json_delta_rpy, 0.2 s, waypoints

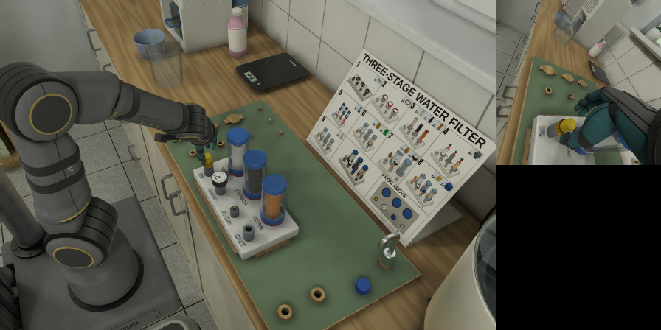R 369 195 117, 0 0 -100, 64 77 0, 43, tips 13 11 105, 18 67 105, 3 67 105. Base. Camera 133 -490 822, 32 61 -72, 89 -46 -1

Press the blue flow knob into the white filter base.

{"arm": {"position": {"x": 2.6, "y": -9.5, "z": 48.2}, "rotation": {"roll": -0.1, "pitch": 0.0, "yaw": -1.4}, "thumb": {"thumb_x": 0.1, "thumb_y": 0.1, "thumb_z": 0.0}, "index": {"index_x": 0.4, "index_y": 0.3, "index_z": 0.0}, "middle": {"middle_x": 0.0, "middle_y": 0.1, "middle_z": 0.0}}, "base": {"forward": 0.0, "left": -0.2, "turn_left": 0.0}}
